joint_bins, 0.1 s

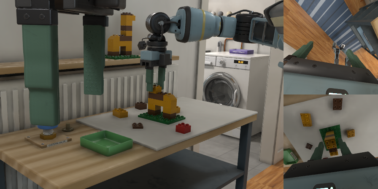R joints 138 75 -105 97 -86 91 -127, 483 -482 910, 0 -1 -100, -52 -85 0, 48. L joints -5 127 49 107 120 -87 42, 464 317 1042, 0 0 -100, 0 -100 0, 110. Torso joints 354. Base. Camera 354 602 1103, 16 -97 -20, -99 -16 3

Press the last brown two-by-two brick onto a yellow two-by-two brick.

130 128 130 128 129 132 128 112 128 128 128 128 128 128 128 255 128 128 128 128
